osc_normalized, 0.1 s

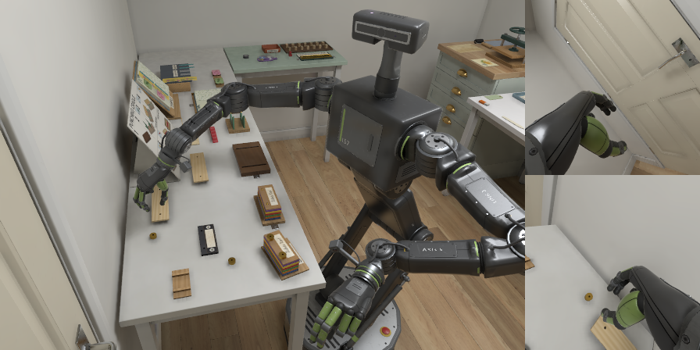R 669 -277 119, 3 0 -100, 100 -3 3, 34, tips 15 23 124, 24 72 125, 6 73 125, -10 40 65, -21 39 58. L 527 385 180, 64 22 -74, -70 -24 -68, 60, tips 15 -9 125, 24 -84 126, 7 -84 125, -9 -41 66, -21 -39 60. Base. Camera 877 691 927, -43 -68 -60, -85 53 1

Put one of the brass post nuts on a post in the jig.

[0.027, 0.021, -0.088, -0.007, 0.002, 0.020, 0.29, 0.000, -0.033, 0.005, 0.000, 0.024, 0.003, 0.000, 0.009, 0.005, -0.001, -0.001, 0.015, 0.000, 0.000, 0.014, 0.001, 0.003, -0.002, 0.000, 0.000, 0.000, -0.25, 0.000, 0.000, 0.000, 0.000, 0.000, 0.000, 0.000, 0.000, 0.000, 0.000, 0.000, 0.000, 0.000, 0.000, 0.000, 0.000, 0.000, 0.000]
